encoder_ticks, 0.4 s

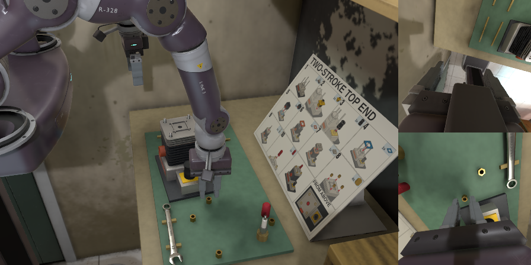R joints -14 52 39 73 1 17 -70, 446 -94 52, 0 0 -100, -99 12 0, 24. L joints 18 10 37 123 0 11 -12, 301 267 220, 0 0 -100, 9 -100 0, 94. Torso joints 860. Base. Camera 291 -697 677, 17 80 -58, 98 -21 0
1892,2638,2487,2875,2055,2239,1252,24,2252,2158,2468,3442,2045,2169,1908,94,860,0,0,2048

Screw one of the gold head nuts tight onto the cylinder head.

1891,2641,2488,2873,2052,2235,1254,24,2251,2159,2468,3442,2044,2170,1908,94,860,0,0,2048
